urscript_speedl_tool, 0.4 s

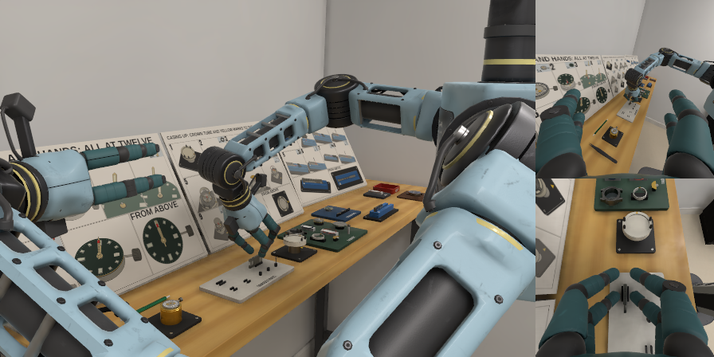R -12 345 958, 31 82 47, 83 1 -56, 13, tips 19 -14 131, 19 15 131, -19 15 131, -19 -15 131. L -195 117 556, 21 7 98, 96 -22 -19, 112, tips 19 66 131, 19 -66 131, -19 -66 131, -19 66 131. Base. Camera 397, 0 21 98, 100 -1 0

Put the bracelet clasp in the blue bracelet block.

speedl(in_tool([-0.009, 0.000, 0.011, -0.01, 0.01, 0.00]), a=5) # right
rq_move(225) # right
set_thumb([0.000, 0.000, 0.000]) # right
set_index([0.000, 0.000, 0.000]) # right
set_middle([0.000, 0.000, 0.000]) # right
set_ring([0.000, 0.000, 0.000]) # right
speedl(in_tool([0.000, 0.000, 0.000, 0.00, 0.00, 0.00]), a=5) # left
rq_move(0) # left
set_thumb([0.000, 0.000, 0.000]) # left
set_index([0.000, 0.000, 0.000]) # left
set_middle([0.000, 0.000, 0.000]) # left
set_ring([0.000, 0.000, 0.000]) # left
set_base([0.000, 0.000, 0.000])
